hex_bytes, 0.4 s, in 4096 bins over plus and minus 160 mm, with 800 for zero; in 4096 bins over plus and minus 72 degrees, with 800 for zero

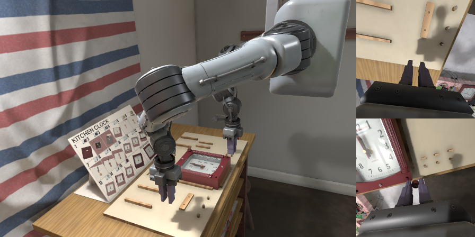R 207 600 1072, 0 100 0, 51 0 86, 19. L -70 582 738, 0 100 0, 90 0 -43, 18. Base. Camera 697, -2 37 93, 100 6 0

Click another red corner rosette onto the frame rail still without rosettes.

7F97328028087FE79AFF4800800800800800800CEF800800800
